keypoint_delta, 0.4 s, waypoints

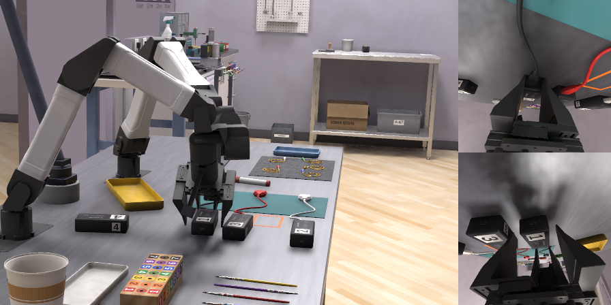R -39 455 1577, 4 87 50, -100 0 8, 75. L -35 463 1689, -3 86 -50, 100 -1 -7, 32. Camera 484, 1 19 98, 100 -3 0

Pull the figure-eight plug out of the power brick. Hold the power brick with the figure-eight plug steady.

R499514500499500500499500500 L500503498499501501499501501
